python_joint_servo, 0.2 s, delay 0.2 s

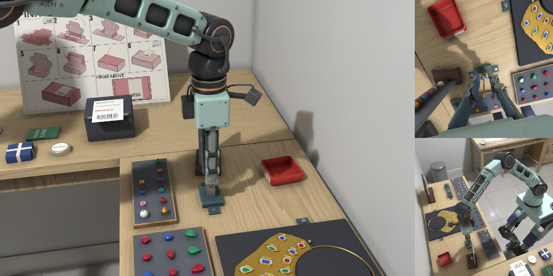R joints 15 43 33 82 -25 63 29, 597 58 76, -1 0 -100, -12 -99 0, 26. Torso joints 323. Base. Camera 404 -637 594, 22 82 -52, 96 -27 -2
arm.servo_j([0.260, 0.753, 0.571, 1.426, -0.431, 1.096, 0.505])
arm.gripper.move(0.026)
torso.move(0.323)
base.move(0.000, 0.000, 0.000)

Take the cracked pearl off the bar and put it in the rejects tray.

arm.gripper.move(0.008)
